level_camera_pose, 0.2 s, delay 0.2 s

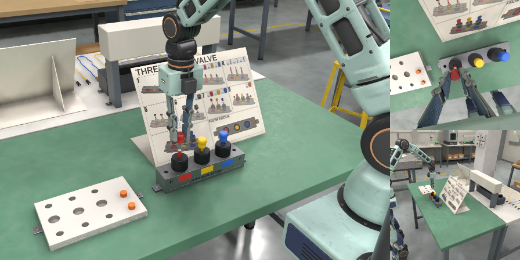R -29 528 901, -1 100 0, 86 1 51, 24. Base. Camera 695, 1 50 87, 100 -2 0
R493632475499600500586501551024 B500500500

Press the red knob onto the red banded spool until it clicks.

R493637476499600501586501551001
